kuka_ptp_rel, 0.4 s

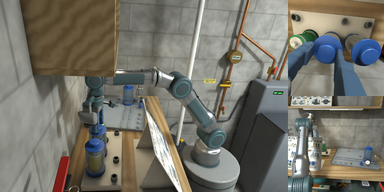R joints -41 34 55 0 91 23, 514 416 194, 1 0 -100, -30 95 0, 53. Torso joints 32. Base. Camera 51 1014 720, 34 -84 -42, -91 -40 7

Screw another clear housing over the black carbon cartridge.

PTP_REL {A1 0.04, A2 -4.08, A3 6.90, A4 -0.01, A5 -2.99, A6 -47.84}
